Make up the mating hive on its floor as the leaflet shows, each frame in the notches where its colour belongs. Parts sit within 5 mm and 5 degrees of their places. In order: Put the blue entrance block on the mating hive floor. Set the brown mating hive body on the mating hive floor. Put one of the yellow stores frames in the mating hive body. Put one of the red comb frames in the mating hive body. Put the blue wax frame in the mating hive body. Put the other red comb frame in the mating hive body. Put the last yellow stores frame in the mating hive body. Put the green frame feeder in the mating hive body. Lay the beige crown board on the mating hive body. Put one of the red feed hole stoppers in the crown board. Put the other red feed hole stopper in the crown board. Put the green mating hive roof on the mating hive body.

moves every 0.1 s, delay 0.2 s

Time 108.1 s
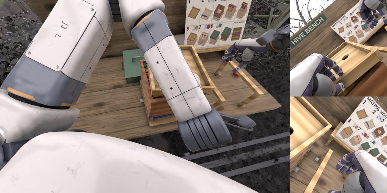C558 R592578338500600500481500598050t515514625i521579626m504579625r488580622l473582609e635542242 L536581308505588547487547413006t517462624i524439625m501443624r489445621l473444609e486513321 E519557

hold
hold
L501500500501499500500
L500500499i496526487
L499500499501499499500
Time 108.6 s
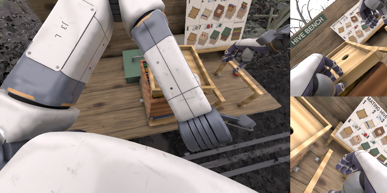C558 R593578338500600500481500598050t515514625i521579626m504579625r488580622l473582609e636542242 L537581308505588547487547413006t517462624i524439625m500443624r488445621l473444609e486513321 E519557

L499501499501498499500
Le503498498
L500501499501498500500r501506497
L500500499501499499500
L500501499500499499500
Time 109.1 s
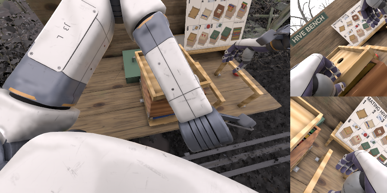C558 R593577338500600500481500598050t515514625i521579626m504579625r488580622l473582609e636542242 L536582308505588546490547412005t517461623i518438625m501444624r489448620l473445609e487513320 E519557

Le501498499
L499501500501498500500
L500500499501498500500
L500501499501498500500e503498498
L500501499501498499500e502498499
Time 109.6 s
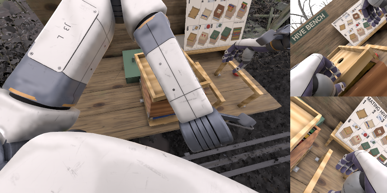C558 R593578338500600500481500598050t515514625i521579626m504579625r488580622l473582609e636542242 L536582308505589546493546411005t517461623i518438625m501444624r489448620l473445609e488514320 E519557

Le502498499
L499501499501498500500t496462478m504516491r500505498
L500501500501498500500
L500501499m502515491e502499500
L500500499500499499500m497514492r501506497e500498500
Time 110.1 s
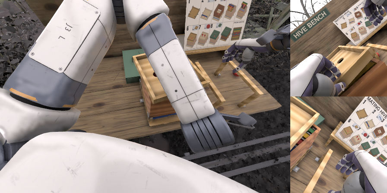C558 R593577338500600500481500598050t515514625i521579626m504579625r488580622l473582609e636542242 L536583307505589545496545411006t517461623i518438625m506443625r488447620l473445609e489514320 E519557

L499500499e500498499
L499500500501498499500e502499499
Lm499516491r501509496e502499499
hold
L500500499
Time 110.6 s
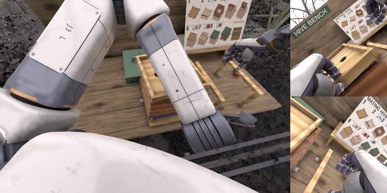C558 R593577338500600500481500598050t515514625i521579626m504579625r488580622l473582609e636542242 L536584307505589544499544410006t515461623i518438625m505442625r488445621l473445609e489514320 E519557

Lm503517490
hold
hold
Lm505517490r502507496
L500500500
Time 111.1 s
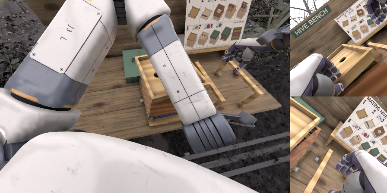C558 R593577338500600500481500598050t515514625i521579626m504579625r488580622l473582609e636542242 L536584307505589544500545410006t515461623i518438625m500443625r487446621l473445609e489514320 E519557

hold
hold
hold
L500499499501501501500
L500500499
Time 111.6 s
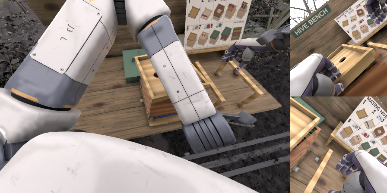C558 R593577338500600500481500598050t515514625i521579626m504579625r488580622l473582609e636542242 L536584307505589544499545410006t515461623i518438625m501443625r488445621l473445609e489514320 E519557

L500500500502502501500
L500501500
L500500499502502501500
L501500499502502500500
L501500499502502500500
